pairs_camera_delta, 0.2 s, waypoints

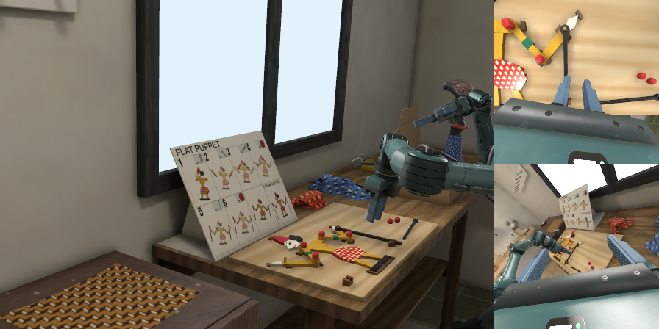R 577 -147 1671, -91 32 -27, -22 19 96, 110. L 351 143 1448, -17 93 33, 71 -12 69, 24. Base. Camera 514, 4 -98 -22

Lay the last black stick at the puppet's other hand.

R: position x=+0 y=+0 z=+0 | L: position x=+29 y=-13 z=+16 rotation rx=+0.3 ry=+14.6 rz=+3.6 | base forward=+0 left=+0 turn_left=+0.0
